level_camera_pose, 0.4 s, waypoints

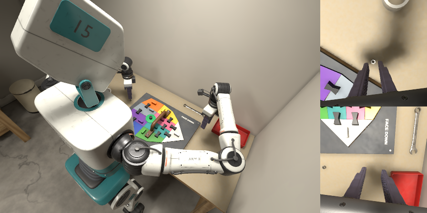R 288 745 515, -1 100 0, 68 1 73, 40. L -165 830 792, 0 100 0, -13 0 99, 25. Base. Camera 882, 4 76 64, 100 -5 0
R572686379499600500568501573040 L459708448500600500487500599025 B500500500

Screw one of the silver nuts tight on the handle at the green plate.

R572686379500600500569500573040 L459717448500600500489500599025
